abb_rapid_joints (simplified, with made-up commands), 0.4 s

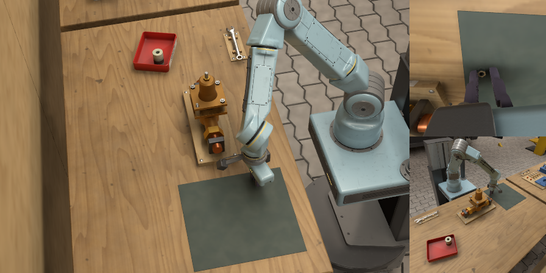R joints 22 37 63 122 -60 58 -142, 433 170 16, -1 -1 -100, -26 97 0, 20. Torso joints 427. Base. Camera 693 1210 1480, -8 -64 -77, -98 18 -5
MoveAbsJ [21.5,37.4,62.6,121.6,-60.5,58.0,-141.9], v10, fine, tool0;
g_MoveTo 20.4;
Set_torso [427.0];
Set_base [0.0,0.0,0.0];

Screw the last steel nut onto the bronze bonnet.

MoveAbsJ [21.4,37.5,62.4,121.6,-60.6,57.9,-141.7], v10, fine, tool0;
g_MoveTo 8.4;
Set_base [0.0,0.1,0.0];
